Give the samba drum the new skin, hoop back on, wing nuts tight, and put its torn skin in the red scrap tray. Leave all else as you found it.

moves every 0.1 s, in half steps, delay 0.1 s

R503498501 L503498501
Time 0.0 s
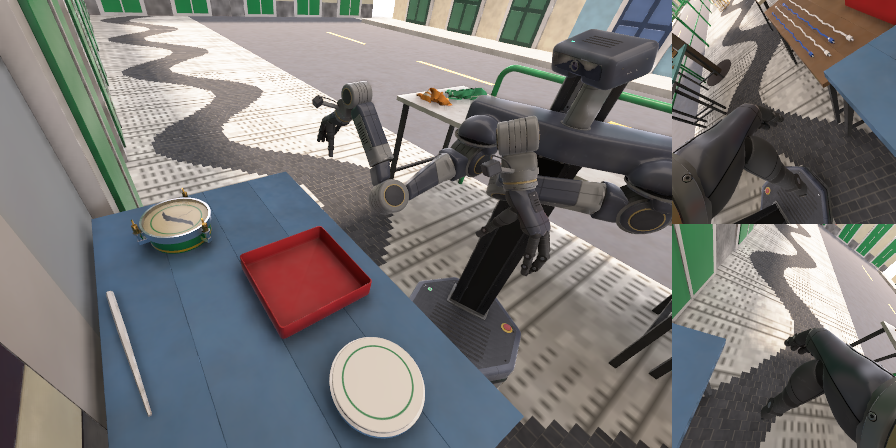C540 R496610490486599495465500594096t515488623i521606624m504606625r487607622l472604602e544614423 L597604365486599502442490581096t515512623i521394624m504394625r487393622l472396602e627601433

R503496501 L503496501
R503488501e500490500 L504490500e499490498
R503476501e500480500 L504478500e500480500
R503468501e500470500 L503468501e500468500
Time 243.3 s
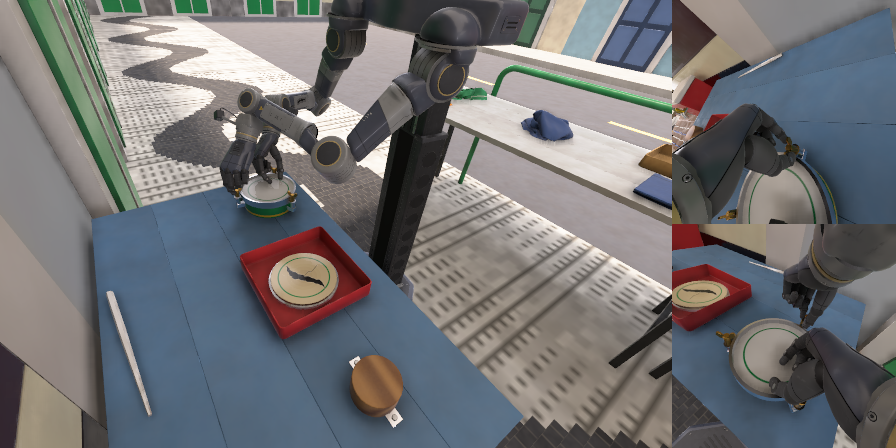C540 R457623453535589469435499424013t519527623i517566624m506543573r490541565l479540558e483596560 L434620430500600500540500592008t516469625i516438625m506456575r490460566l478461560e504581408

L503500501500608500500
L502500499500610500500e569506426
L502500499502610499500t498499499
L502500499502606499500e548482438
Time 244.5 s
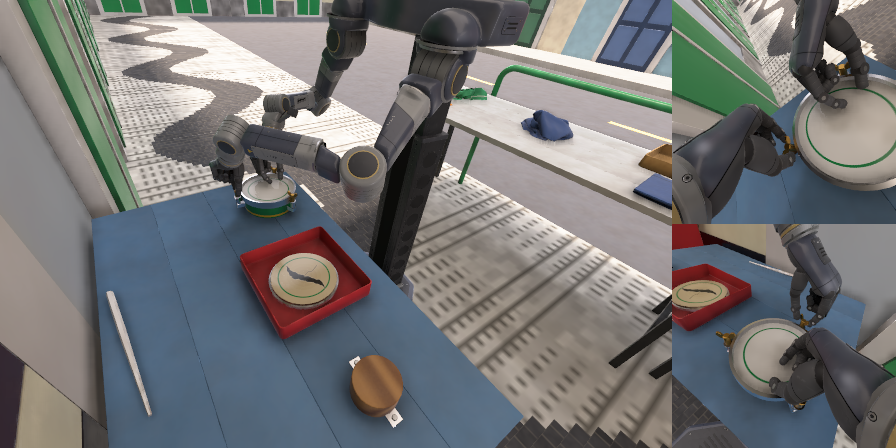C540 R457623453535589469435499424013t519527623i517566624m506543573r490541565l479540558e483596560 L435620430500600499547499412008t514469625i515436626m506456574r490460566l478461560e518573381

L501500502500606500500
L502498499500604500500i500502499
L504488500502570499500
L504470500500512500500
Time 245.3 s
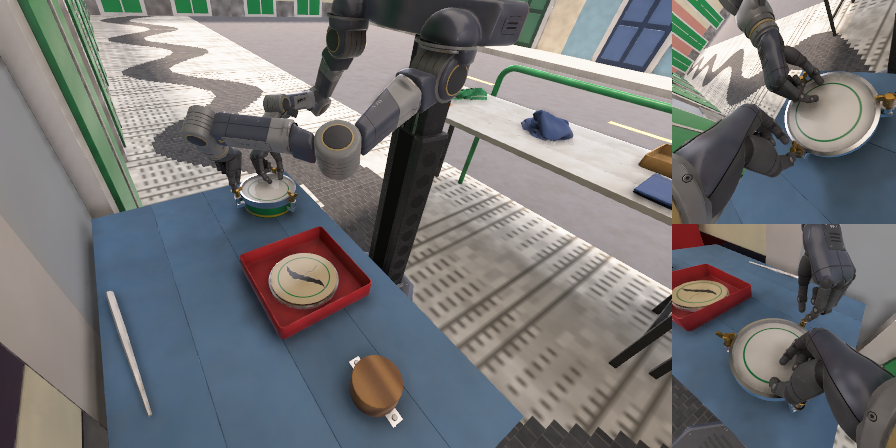C540 R457623453535589469435499424013t519527623i517566624m506543573r490541565l479540558e483596560 L435615430500600499512499401006t515469624i516440625m506456574r490460566l478461560e505564387

L500500500503400501500
L501500502500404500500e559548490
L501500502500406500500e546562514
L501498502501406502500
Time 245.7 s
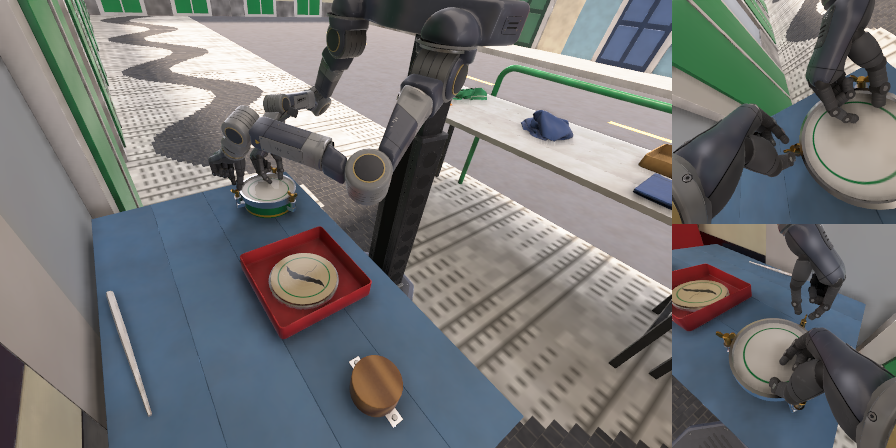C540 R457623453535589469435499424013t519527623i517566624m506543573r490541565l479540558e483596561 L435615430500600500576499435006t515468624i516439625m506456575r490460566l478461560e521574379

L500498500500408500500
L500500500499406498500
L500502500499400498500
L499502498498394501500
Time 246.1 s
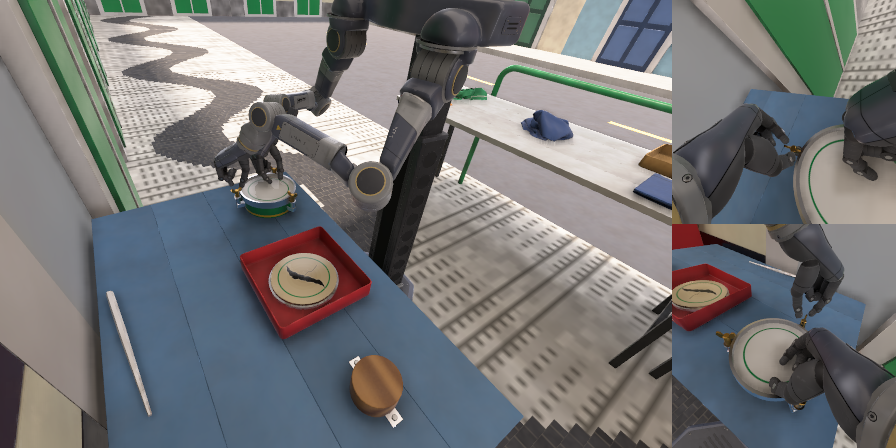C540 R457623453535589469435499424013t519527623i517566624m506543573r490541565l479540558e483596560 L435615430500600501600500500006t515468624i516439625m506456575r490460566l478461560e524583385

L501502497497392499500e441504563
L502502499499390498500e429486564
L500500500499390498500e424476569
L502500499497390499500
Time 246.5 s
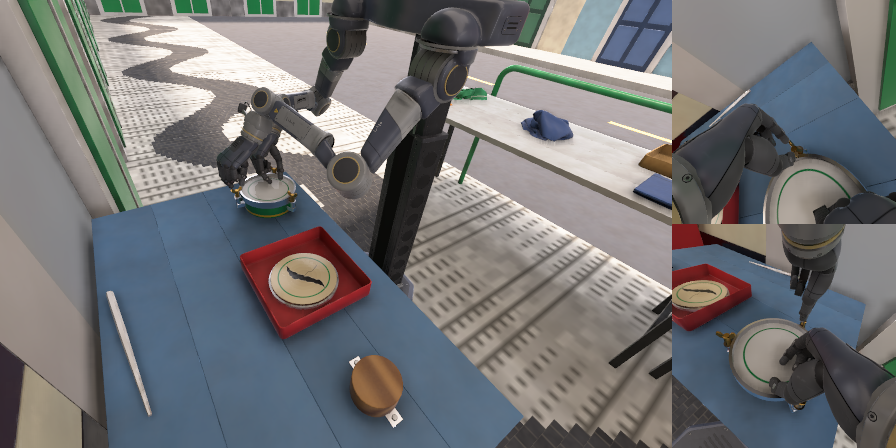C540 R457623453535589469435499424013t519527623i517566624m506543573r490541565l479540558e483596560 L435615430499600501568500573006t515468624i516439625m506456575r490460566l478461560e513584398

L502500499496390497500
L503500501499414498500e452472567
L504500503499458498500
hold
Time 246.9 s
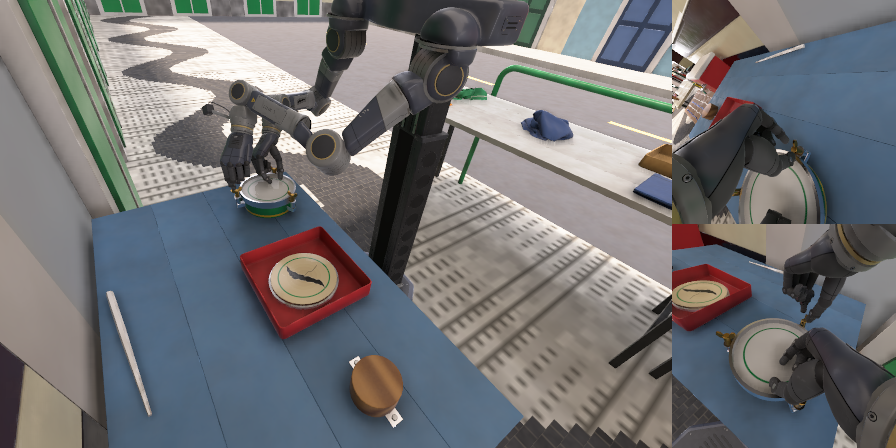C540 R457623453535589469435499424013t519527623i517566624m506543573r490541565l479540558e483596560 L434615430500600500506500600006t515468624i516439625m506456575r490460566l478461560e500579414

hold
hold
L499518498500518500500
L499534498500538500500
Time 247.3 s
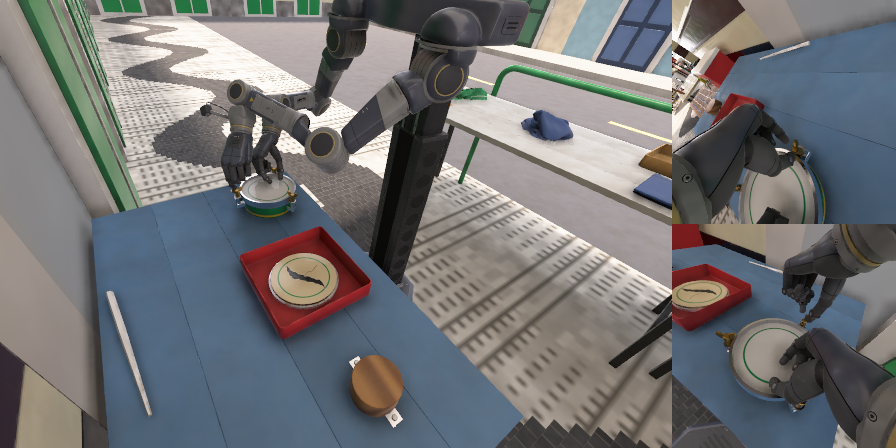C540 R457623453535589469435499424013t519527623i517566624m506543573r490541565l479540558e483596560 L435615430500600500506500600006t515468624i516439625m506456575r490460566l478461560e499578415

L501526497500562500500
L502508499503586501500e550524432
L502500499502596499500e557518424
L502500499500598500500
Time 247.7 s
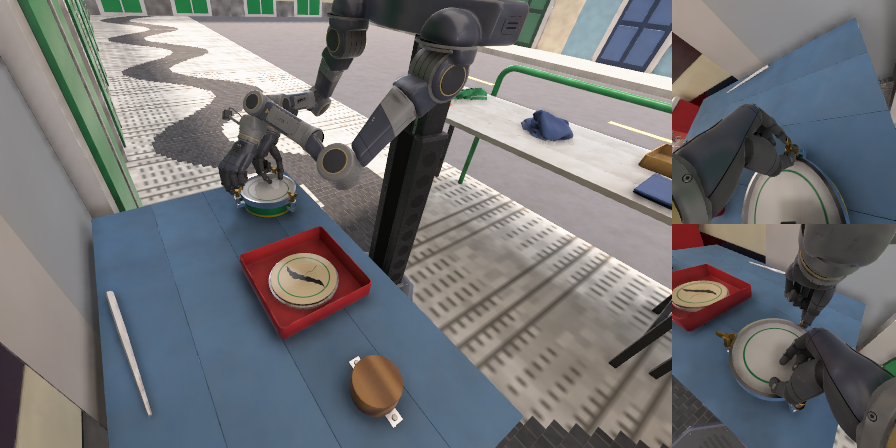C540 R457623453535589469435499424013t519527623i517566624m506543573r490541565l479540558e483596560 L434620430500600500556500583007t516469624i515438625m506456575r490460566l478461560e507583405

L502502499500598500500t499500500e563508433
L502500499500598500500
L502500499502598499500e550488441
L503500501502596499500
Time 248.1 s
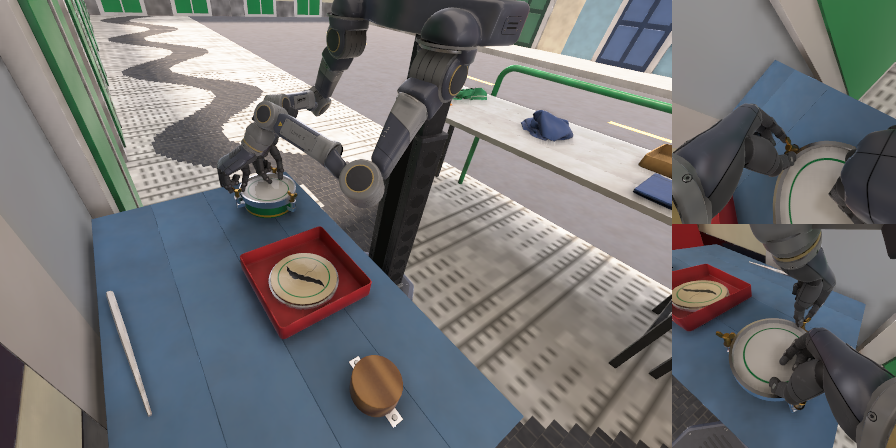C540 R457623453535589469435499424013t519527623i517566624m506543573r490541565l479540558e483596560 L434620430500600499597500523008t516469625i515437625m506456575r490460566l478461560e520585391

L502500499501594502500t498500500i500501500
L500502500503592501500t497500500i500502500
L501502502502590499500
L501500502500588500500t495500500i500503500
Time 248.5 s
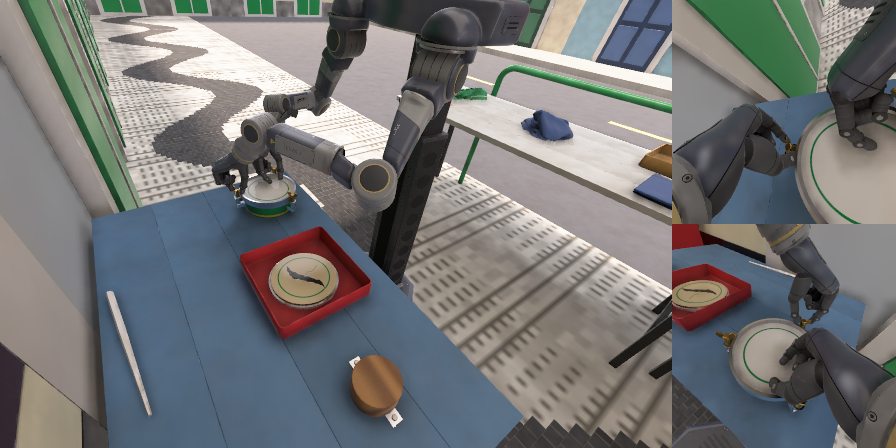C540 R457623453534589469435499424013t519527623i517565624m506543573r490541565l479540558e483596560 L434620430500600500589500455008t518469625i515436626m506456575r490460566l478461560e525579381

L502500504501566502500t494500499i501504499
L502500504503532501500t493500499
L504500503502510499500t491499499
Lt490499499i501505499
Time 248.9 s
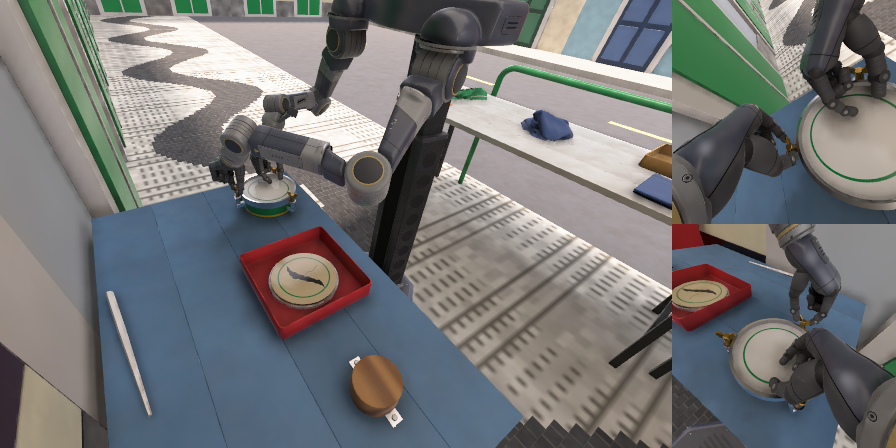C540 R457623453535589469435499424013t519527623i517565624m506543573r490541565l479540558e483596560 L434620430499600501567501425009t520470624i515436626m506456574r490460566l478461560e521575381

hold
L504500503499518498500t489499499e487488500
L504500503499542498500t488498499
L504500503500542500500t488498499i501506499
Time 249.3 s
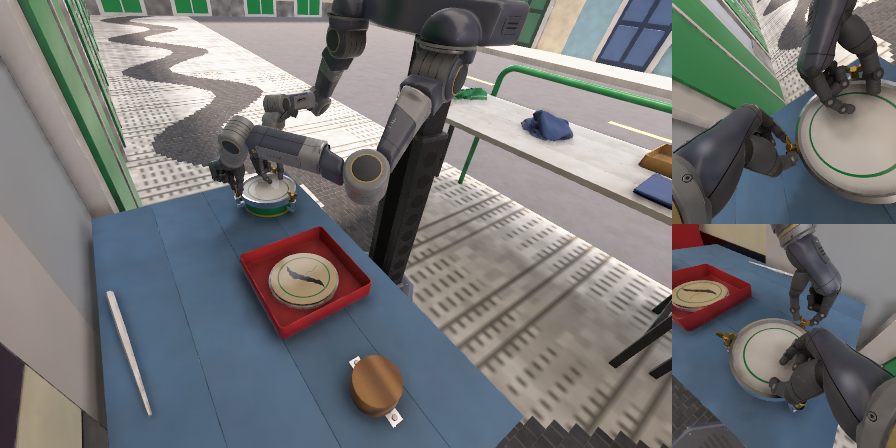C540 R457623453535589469435499424013t519527623i517565624m506543573r490541565l479540558e483596560 L434620430500600500560500420009t519470624i515436626m506456574r490460566l478461560e520574380

L504500503500522500500t487498498i501506498
L505500502t486497498i501506498
Lt485497498i501507498
hold
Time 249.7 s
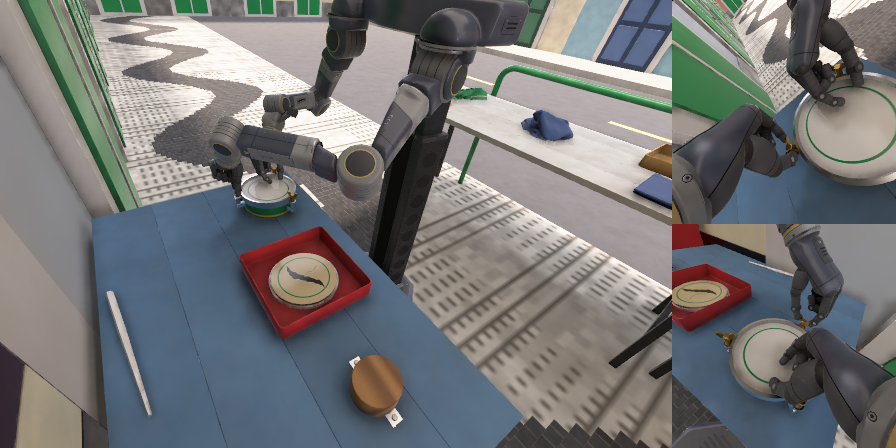C540 R457623453535589469435499424013t519527623i517565624m506543573r490541565l479540558e483596560 L434620430499600501549501413009t518470624i515436626m506456574r490460566l478461560e517573382

L505500502499520498500t484497498
L503500501497546499500i501508498
L504500503500548500500t484497498
L504500503500526500500
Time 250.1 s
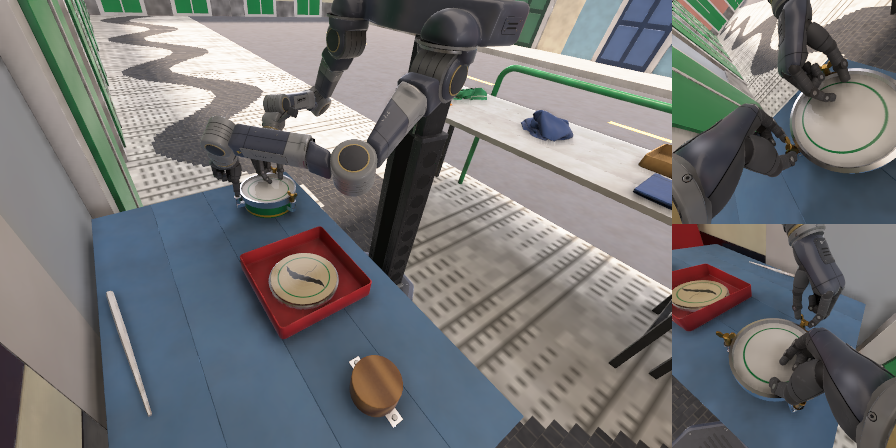C540 R457623453535589469435499424013t519527623i517565624m506543573r490541565l479540558e483596560 L434620430500600500531500405009t518470625i515436626m506456574r490460566l478461560e514571383

Lt483496497i502509497
hold
Lt482495497i502509497
L504500500500516500500i502510498
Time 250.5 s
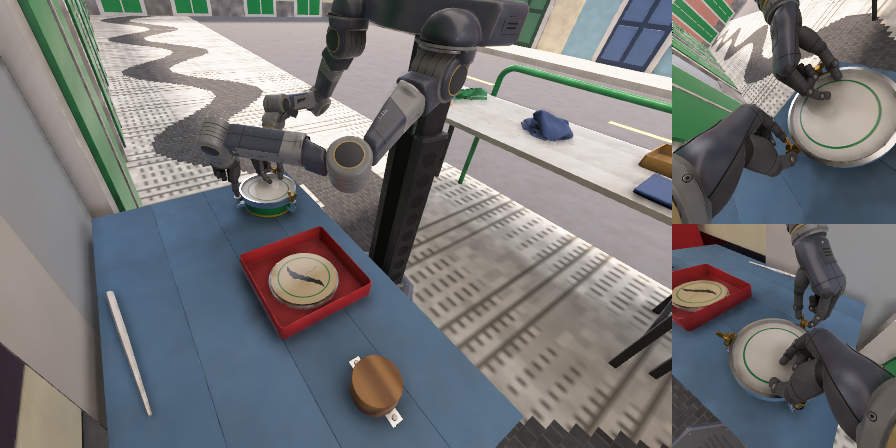C540 R457623453535589469435499424013t520527623i517565624m506543573r490541565l479540558e483596561 L434620430500600500526500403009t518470625i515436625m506456575r490460566l478461560e512570385

L504500500500532500500
L505500502499542498500t481495496i502511497
L504500500499546498500
L504500500500536500500t480495496i502512497e468476522
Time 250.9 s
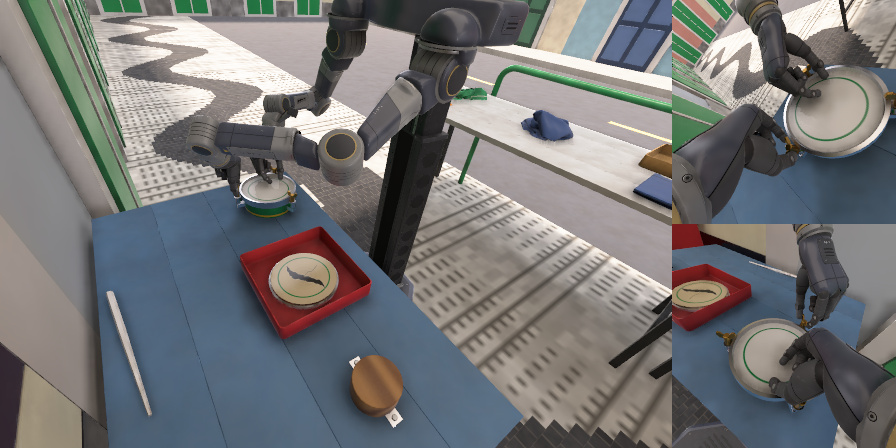C540 R457623453535589469435499424013t520527623i517565624m506543573r490541565l479540558e483596561 L434620430500600500505500400009t518469625i515436626m506456575r490460566l478461560e507568388

Li502512497
L506500499t479495496
Li502513496
Lt478494495
L506502499497488499500
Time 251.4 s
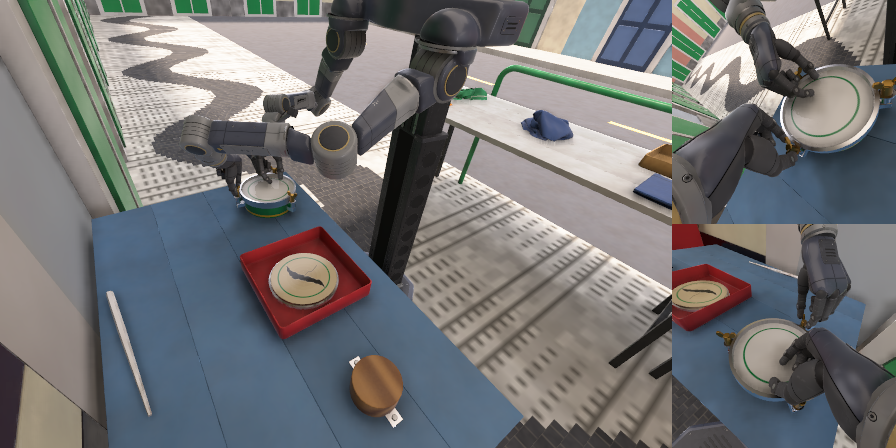C540 R457623453535589469435499424013t520527623i517565624m506543573r490541565l479540558e483596561 L434620430500600501496501400009t518470625i515436626m506456574r490460566l478461560e504565390

L506502499497458499500t477495495i502512496
L505500497500442500500t478499495i502508496
L503500496500442500500t482499496i502507497
L501498497500454500500t486500497i502506497e535512477
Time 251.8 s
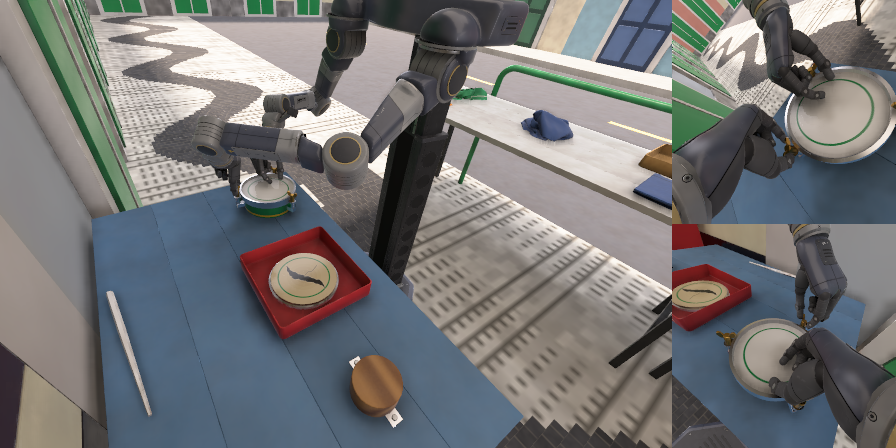C540 R457623453534589469435499424013t520527623i517566624m506543573r490541565l479540558e483596561 L435620430500600500524500403008t511470624i515437625m506456574r490460566l478461560e511570385

L499496498500466500500t489501498i501504498
L500496500500472500500t498499500
L502494499500474500500t512502503i500501500
L502482499500472500500t516502503i500499500
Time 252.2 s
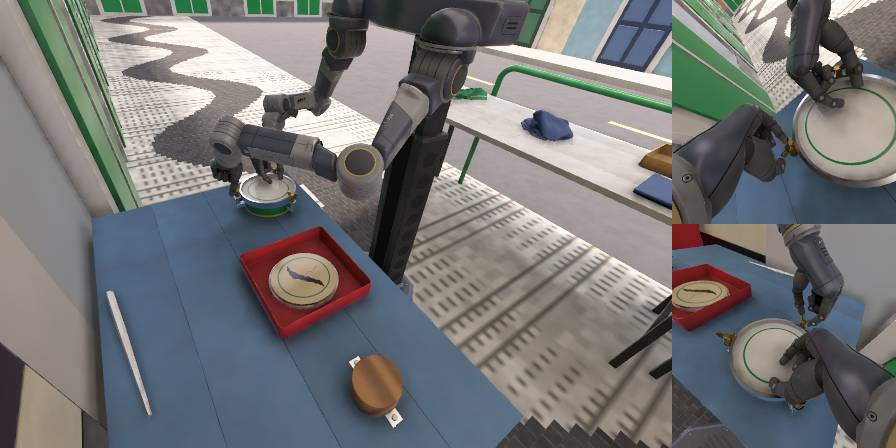C540 R457623453535589469435499424013t520527623i517565624m506543573r490541565l479540558e483596560 L434620430500600500551500414008t497471621i516440623m506456575r490460566l478461560e517573381

L502466499500466500500t514499502i500496501
L514468498498462501500t508494500i500498501
L537482498498460501500t504481495i501511497m500500497r500500498l501500498
L561494498500448500500t501498500i499498501m500501500r499500500l501500500e560520478
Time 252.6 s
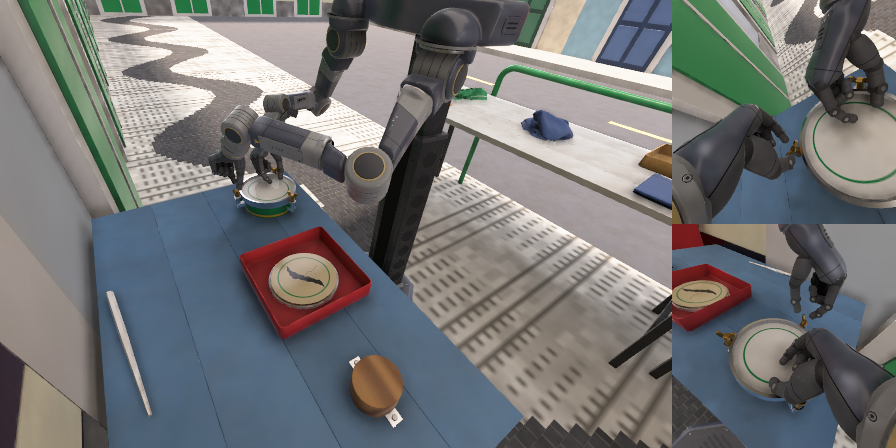C540 R457623453535589469435499424013t520527623i517565624m506543573r490541565l479540558e483596560 L436614430500600500571500430009t514471624i516437624m506456575r490460566l478461560e522573378

L581496499502432499500i499497502r500500501
R501504502i498508501l500500501 L595494500502420499500t501493498i501506498m500500499r500500499l500500499
R501480502t495494501i498507501 L602492501499412498500t500503501i499499501m500499500r500500501l500499500
R496470497501486502500t497494501i499507501m500500501r500500501 L599494500499412498500t501493498i501507498m500500499r500500499l500500499
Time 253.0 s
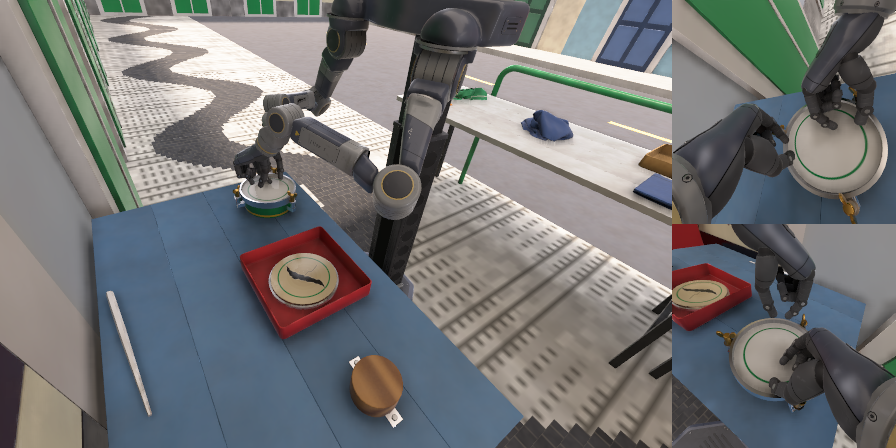C540 R457623453535589470435500424015t519525624i516568624m506543573r490541565l479540558e483596560 L452613430500600500596500471002t515465623i516440624m506457574r490460566l479461559e538581376

R491470491500464504500t499497500 L590496499500420500500t499508502i498493502m500500501r500500501l500500501
R484480485500442504500 L572506499499436498500i499496501m500500501
R476488478501426506500 L553516499498452496500
R474490473499418507500 L530516499498472496500
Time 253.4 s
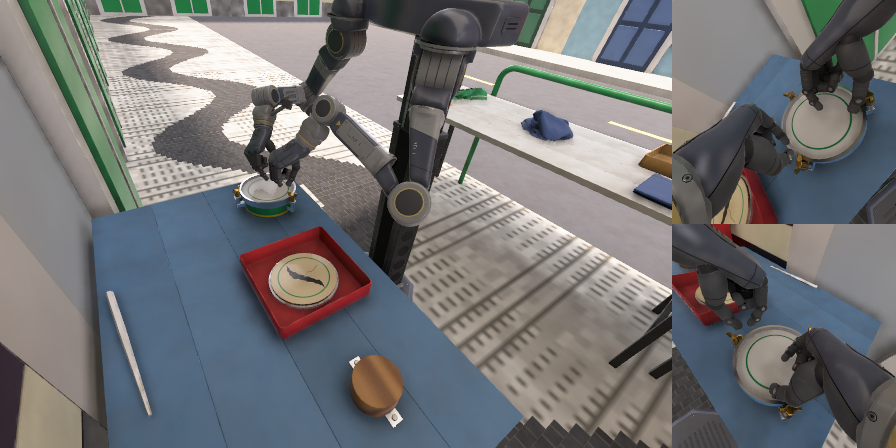C540 R455618452539590480456499410024t515519624i515574625m506543574r490541566l479540559e469590558 L471612429499600501596501529003t515466623i516440625m506456574r490460566l479461559e547592384

R476488472496414506500 L513510500499490498500
R480488472496412506500 L506504499
R481490474497414508500e429442392
R482490475499418507500e445440389 Le496494495
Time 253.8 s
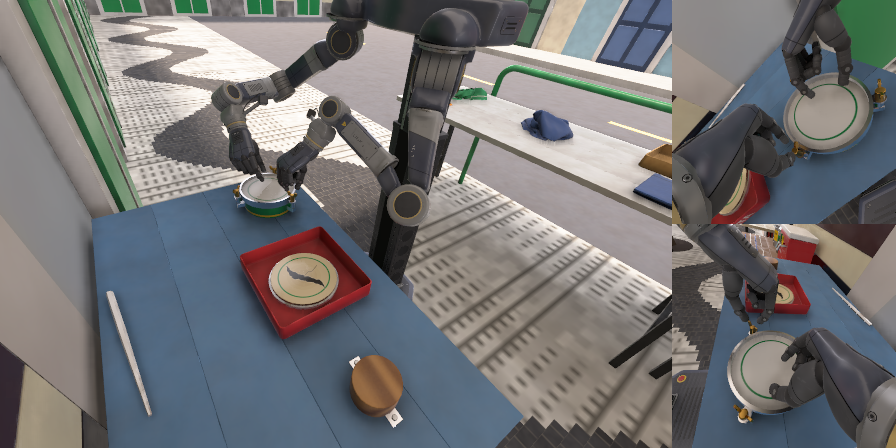C540 R449616447539592506519498402025t515519624i515574625m506543574r490541566l479540559e448578541 L475614429500600500591500541006t515469624i515439625m506456574r490460566l479461560e549595387

R484490479499424507500e462444387
R487492482498434505500e480454401
R491494486498448505500
R495508494499468503500
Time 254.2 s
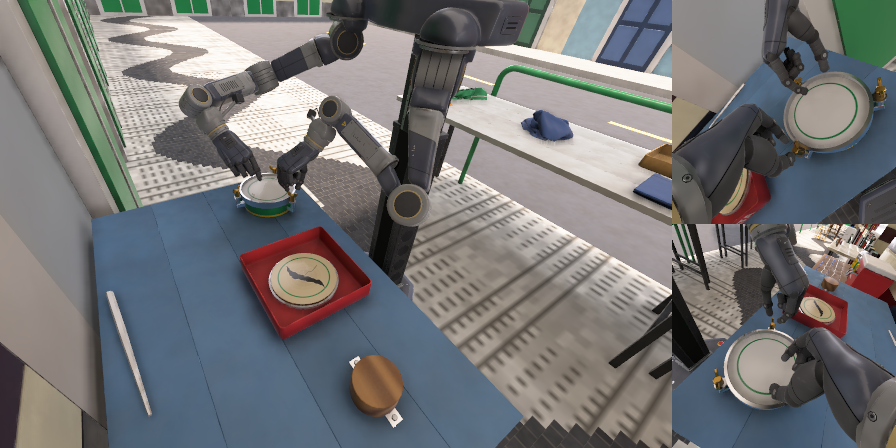C540 R445614442526593524569499428025t515519624i515574625m506543574r490541566l479540559e439566517 L475614429500600500591500541006t515469624i515439625m506456574r490460566l479461560e549594387

R497530499
R501540502
R502538504
R501530502
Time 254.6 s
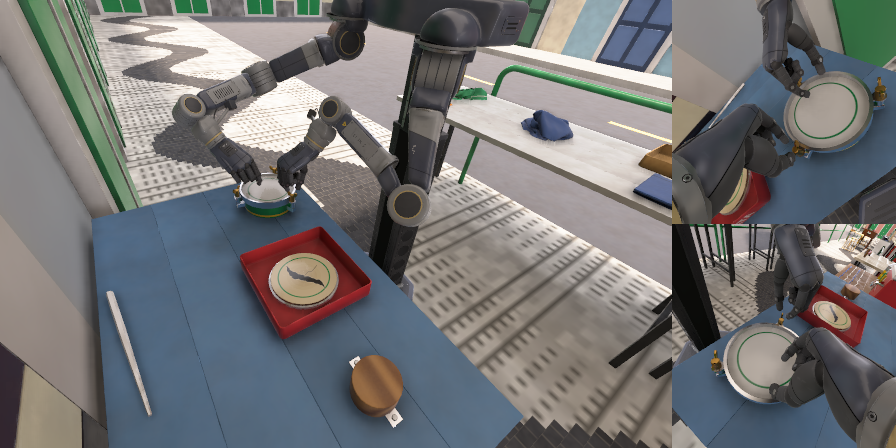C540 R443618441522594527579499439025t515519624i515574625m506543574r490541566l479540559e440566510 L475614429500600500591500541006t515469624i515439625m506456574r490460566l479461560e549594387

R503522501501500502500
R503516501
R504520503
R502522504t499501500
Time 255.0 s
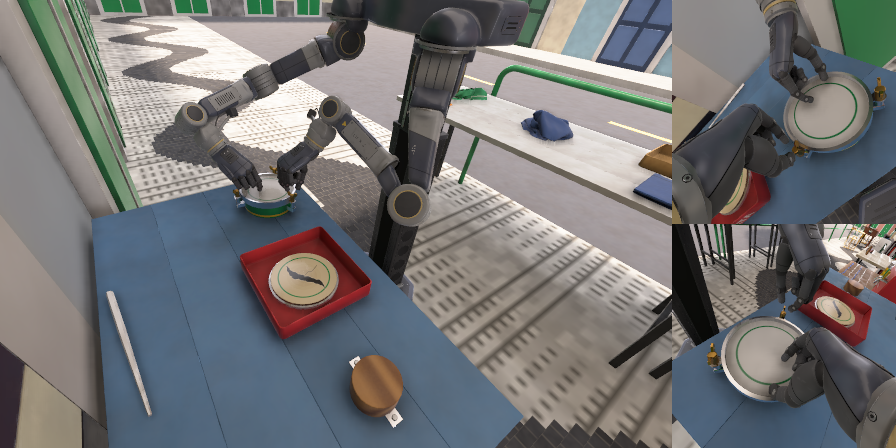C540 R443623441521594527579500439025t516518624i516574625m506543574r490541566l479540559e441567509 L475614429500600500591500541006t515469624i515439625m506456574r490460566l479461560e549594387

Ri499501500
Rt498502500
Rt498504500i499497500
Rt499509499i500492499m500500498r500500498l500500499
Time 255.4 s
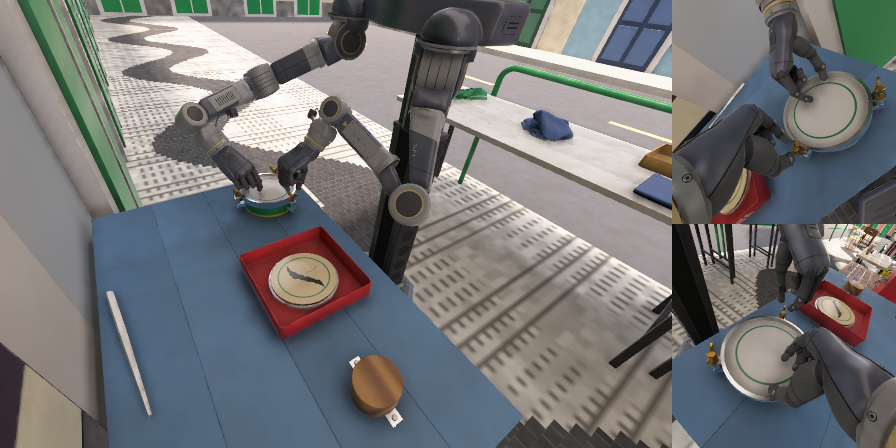C540 R443623441521594527579500439025t517518624i516574625m506543574r490541566l479540559e441567509 L475614429500600500591500541006t515469624i515439625m506456574r490460566l479461560e549594387

Rt499516498i500486498m500500497r500500497l500500497
Rt500518497i501485497m500500497l501500497
Rt499516497m500500497r500500497 L499498503
Rt497507499i500501500m500500497r500500497l501501498
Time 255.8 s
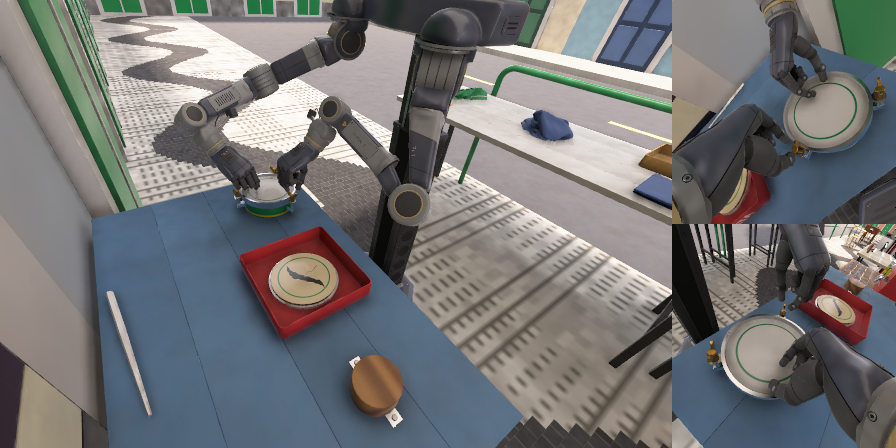C540 R443623441520594528579501439014t519524623i516563623m506543571r490541563l479540557e441567509 L475614429500600500591500541006t515469624i515439625m506456574r490460566l479461560e549594387

Rt496500501i499506502m500500497l500500498
Rt496496502i499509503m500500497r500500497l500500498
Rt496494502i499510503r499501498l500501498
Rt496493501i499511502m500501499r499501499l500501500 L500504500500502500500
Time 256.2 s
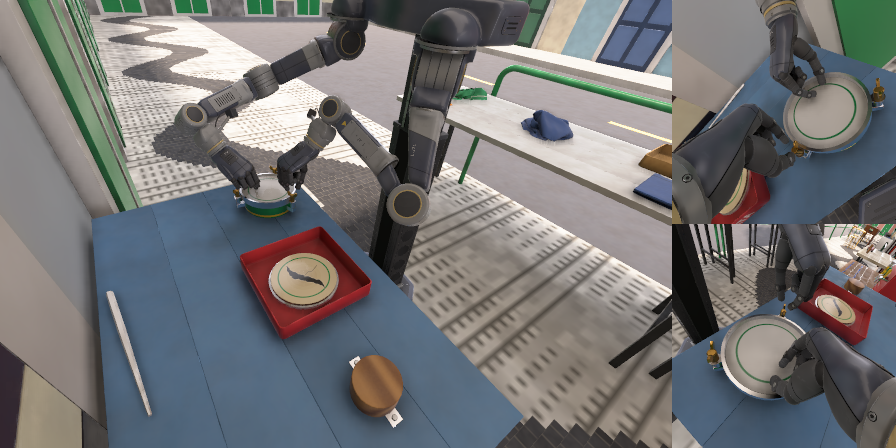C540 R443623441520594527579501439008t520529623i517561623m506543567r491541560l479540554e441567509 L475614429500600500591500541006t515469624i515439625m506456574r490460566l479461560e548594387

Rm500501501r500501501l500500501 L501524502500518500500
Rt495493501i498510502m500500503r500500503l500499503 L503536501500538500500
Rt496493502m500500503 L502524499500566500500e547446436
Ri499510502m500500503r500499503l501499502 L503510501500590500500e535416415
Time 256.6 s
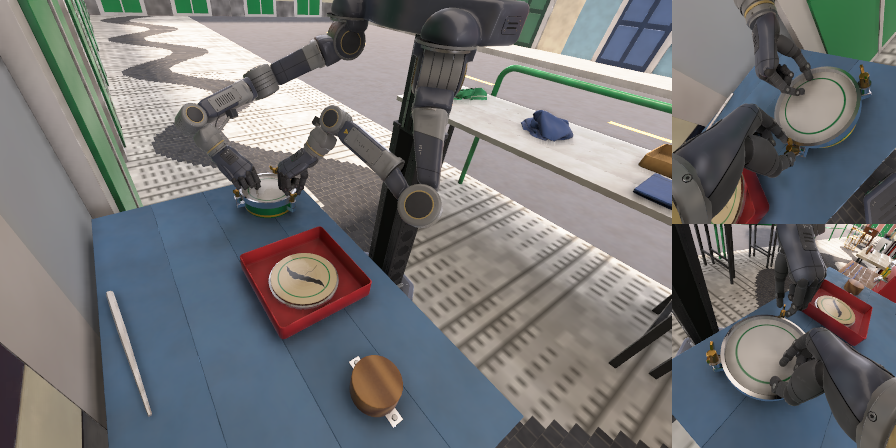C540 R443623441521594527579500439010t519528622i517563623m506544568r490541561l478540555e441567509 L475619430500600500598500521007t515469624i515437625m506456574r490460566l479461560e553592383

Rt496493502i499510502l501500502 L503504501500598500500
Rm500500502 L504500503502596499500i500501500
Rm500500502r500500501l500500501 L501498502502590499500
L499498503502584499500
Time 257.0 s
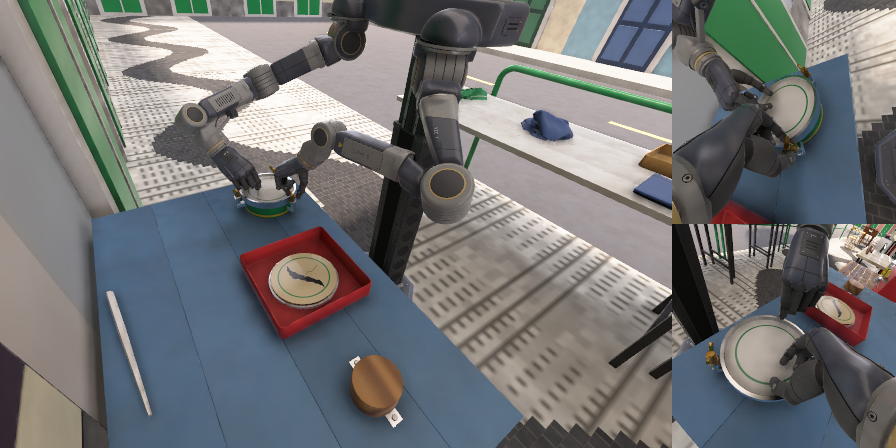C540 R443623441521594527579500439012t519527623i517565623m506544571r490540563l479540557e441568509 L476620429500600499587499451008t515469624i515436626m506456574r490460566l479461560e557572366

Rt496493501r500500501 L499498503502582499500i500503499e459450484
L500498504503582501500
Rl500500501 L502498504503586501500i500503499
L502498504502594499500
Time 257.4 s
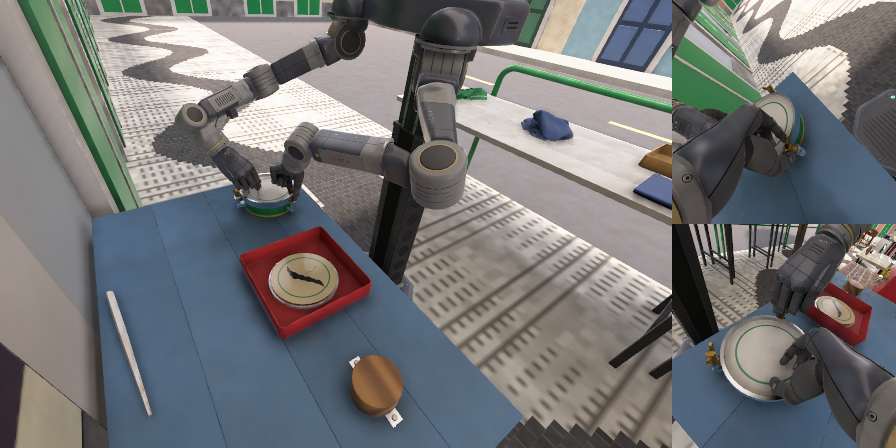C540 R443623441521594527579500439012t519527623i517565623m506544572r490540564l479539558e441567509 L475620429500600499543499410008t515469624i515437625m506456574r490460566l479461560e548559361

Rm500500501 L502498504500600500500t501497499i501504499e413496521
L502498504500602500500t501493498i501508498m500500497r500500498l500500498
L502498504500592500500t501489497i502511497r500500497l501500497e412488533
L503498501502554499500t500492498i502509497m500500497
